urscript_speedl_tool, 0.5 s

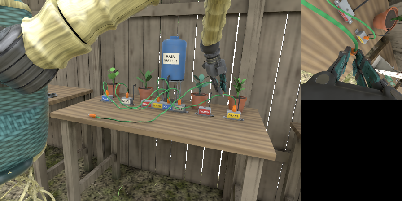R 358 187 981, 39 91 15, 90 -41 14, 17. Camera 377, 1 25 97, 100 -3 0

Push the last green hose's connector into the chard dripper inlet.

speedl(in_tool([0.165, -0.029, 0.040, 0.24, 0.34, 0.61]), a=5)
rq_move(255)
